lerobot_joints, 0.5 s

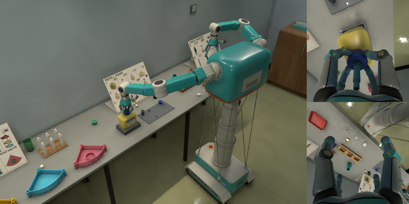R joints 87 50 -61 118 102 -97 -3, 360 -133 382, 0 1 -100, 0 100 1, 126, tips 0 -73 123, 72 0 123, 0 72 123, -72 0 123. L joints 32 77 -43 54 -90 75 -168, 400 690 158, 1 1 -100, -86 -52 -1, 41, tips 0 26 122, 28 0 122, 0 -28 123, -27 0 122. Torso joints 525. Base. Camera -981 1430 1396, 65 -47 -60, -60 -80 -3
{"right_j1.pos": 87.0, "right_j2.pos": 50.1, "right_j3.pos": -61.5, "right_j4.pos": 118.3, "right_j5.pos": 101.7, "right_j6.pos": -96.9, "right_j7.pos": -2.6, "right_grip.pos": 100, "right_thumb_x.pos": 0.0, "right_thumb_y.pos": -72.6, "right_thumb_z.pos": 123.2, "right_index_x.pos": 72.4, "right_index_y.pos": 0.0, "right_index_z.pos": 123.3, "right_middle_x.pos": 0.0, "right_middle_y.pos": 72.4, "right_middle_z.pos": 123.3, "right_ring_x.pos": -72.4, "right_ring_y.pos": 0.0, "right_ring_z.pos": 123.3, "left_j1.pos": 32.3, "left_j2.pos": 77.3, "left_j3.pos": -42.5, "left_j4.pos": 54.4, "left_j5.pos": -90.2, "left_j6.pos": 74.6, "left_j7.pos": -167.9, "left_grip.pos": 32, "left_thumb_x.pos": 0.0, "left_thumb_y.pos": 25.8, "left_thumb_z.pos": 122.2, "left_index_x.pos": 27.8, "left_index_y.pos": 0.0, "left_index_z.pos": 122.3, "left_middle_x.pos": 0.0, "left_middle_y.pos": -28.5, "left_middle_z.pos": 122.7, "left_ring_x.pos": -26.6, "left_ring_y.pos": 0.0, "left_ring_z.pos": 122.3, "t1.pos": 525.2, "forward.pos": 0.0, "left.pos": 0.0, "turn_left.pos": 0.0}

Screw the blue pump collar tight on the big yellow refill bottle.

{"right_j1.pos": 87.0, "right_j2.pos": 50.1, "right_j3.pos": -61.5, "right_j4.pos": 118.3, "right_j5.pos": 101.7, "right_j6.pos": -97.0, "right_j7.pos": -2.6, "right_grip.pos": 100, "right_thumb_x.pos": 0.0, "right_thumb_y.pos": -72.5, "right_thumb_z.pos": 123.2, "right_index_x.pos": 72.3, "right_index_y.pos": 0.0, "right_index_z.pos": 123.3, "right_middle_x.pos": 0.0, "right_middle_y.pos": 72.3, "right_middle_z.pos": 123.3, "right_ring_x.pos": -72.3, "right_ring_y.pos": 0.0, "right_ring_z.pos": 123.3, "left_j1.pos": 32.6, "left_j2.pos": 77.1, "left_j3.pos": -42.6, "left_j4.pos": 54.2, "left_j5.pos": -90.4, "left_j6.pos": 74.8, "left_j7.pos": -167.7, "left_grip.pos": 36, "left_thumb_x.pos": 0.0, "left_thumb_y.pos": 28.5, "left_thumb_z.pos": 122.4, "left_index_x.pos": 30.4, "left_index_y.pos": 0.0, "left_index_z.pos": 122.7, "left_middle_x.pos": 0.0, "left_middle_y.pos": -31.1, "left_middle_z.pos": 123.2, "left_ring_x.pos": -29.2, "left_ring_y.pos": 0.0, "left_ring_z.pos": 122.5, "t1.pos": 525.2, "forward.pos": 0.0, "left.pos": 0.0, "turn_left.pos": 0.0}
